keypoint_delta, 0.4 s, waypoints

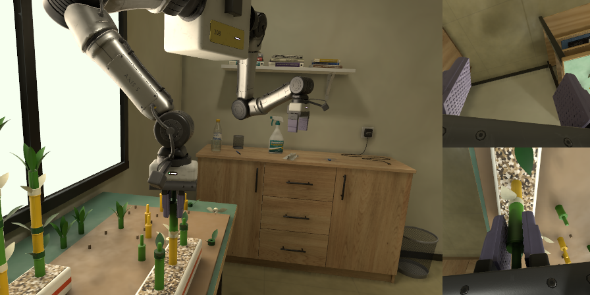R -90 251 611, 0 100 0, -100 0 -3, 17. L 322 133 1239, 0 100 0, -60 0 -80, 94. Base. Camera 441, 1 18 98, 100 -4 0

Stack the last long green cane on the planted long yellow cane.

R500500500511500500489500500 L500500501 B500500500
